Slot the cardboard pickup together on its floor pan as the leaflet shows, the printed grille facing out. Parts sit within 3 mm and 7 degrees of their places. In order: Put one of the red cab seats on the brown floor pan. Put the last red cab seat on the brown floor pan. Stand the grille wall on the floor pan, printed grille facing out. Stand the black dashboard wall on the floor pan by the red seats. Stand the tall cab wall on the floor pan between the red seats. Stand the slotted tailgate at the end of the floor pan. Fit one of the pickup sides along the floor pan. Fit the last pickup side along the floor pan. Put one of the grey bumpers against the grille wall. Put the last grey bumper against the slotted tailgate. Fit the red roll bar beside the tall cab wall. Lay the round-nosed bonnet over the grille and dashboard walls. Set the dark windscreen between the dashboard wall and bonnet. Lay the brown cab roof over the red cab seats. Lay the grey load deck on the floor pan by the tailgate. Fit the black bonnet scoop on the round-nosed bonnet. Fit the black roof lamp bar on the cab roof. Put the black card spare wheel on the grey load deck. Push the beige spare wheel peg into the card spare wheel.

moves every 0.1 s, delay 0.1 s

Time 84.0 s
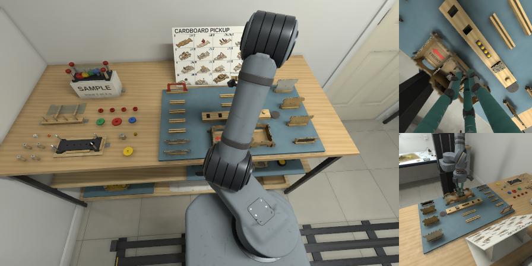C557 R546660374501600499493501600021e531548334

R469490493
R453497488
R442503486
R438507485
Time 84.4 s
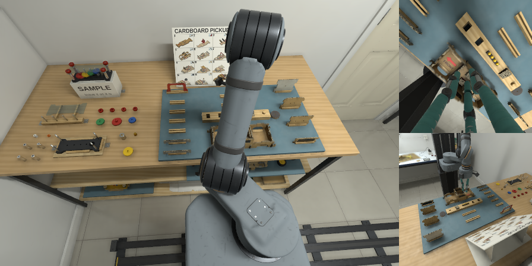C557 R528659369501600499492501600028e519545328

R438509486500500501500
R439512485
R439513485
R439514485
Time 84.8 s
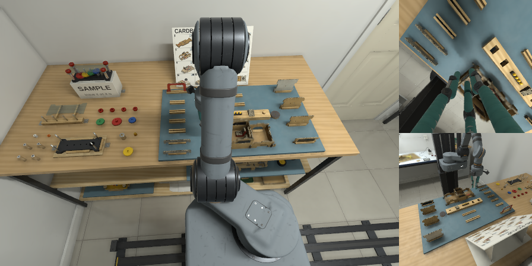C557 R498665362501600499492501600028e504546324

R440515486
R446516487
R454517489500501501500
R470516492
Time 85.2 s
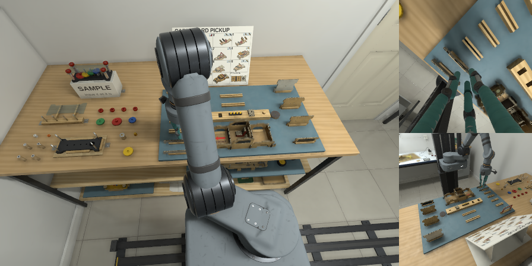C557 R478671357501600499493501600028e489551323

R485514496
R496508499
hold
R501500500
